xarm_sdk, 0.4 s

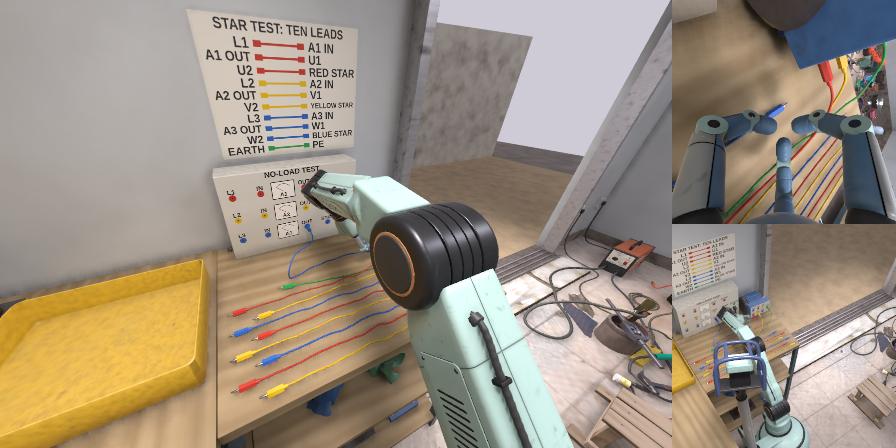R 596 -158 904, 4 -62 -78, -84 -45 31, 20, tips 0 -17 132, 16 9 133, -16 9 133. Base. Head -24 30. Camera 100 173 1307, 79 -35 -51, -41 -91 0
arm.set_servo_cartesian([595.6, -158.3, 904.0, 158.7, -32.6, -50.2])
arm.set_gripper_position(117)
arm.move_thumb(0.0, -17.3, 132.3)
arm.move_index(15.6, 8.8, 132.6)
arm.move_middle(-15.7, 8.9, 132.9)
base.move(0.0, 0.0, 0.0)
head.move(-24.1, 30.5)

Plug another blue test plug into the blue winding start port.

arm.set_servo_cartesian([597.6, -169.7, 887.5, 158.5, -32.5, -55.5])
arm.move_index(15.7, 8.8, 132.6)
arm.move_middle(-15.7, 8.9, 133.0)
head.move(-24.0, 30.5)
